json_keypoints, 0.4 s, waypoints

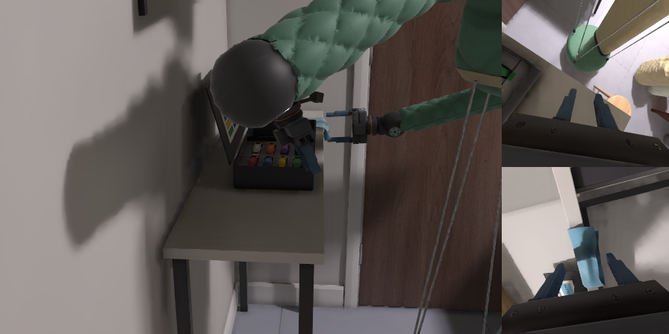R 747 -275 -11, 81 58 -7, -6 -4 -100, 76. L 386 307 105, -34 -24 -91, -83 54 16, 34. Base. Camera -383 1341 593, 63 -69 -35, -74 -67 -2
{"right": {"points": [649.6, -344.9, -2.4, 749.6, -273.3, 37.1, 744.0, -276.8, -58.6]}, "left": {"points": [426.8, 336.0, 214.4, 364.1, 321.3, 109.7, 408.3, 292.3, 101.0]}, "base": [0.0, 0.0, 0.000]}

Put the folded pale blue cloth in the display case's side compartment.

{"right": {"points": [669.7, -331.7, 0.7, 769.9, -260.2, 40.0, 764.1, -263.8, -55.6]}, "left": {"points": [426.8, 336.1, 214.4, 364.1, 321.3, 109.7, 408.3, 292.4, 101.0]}}
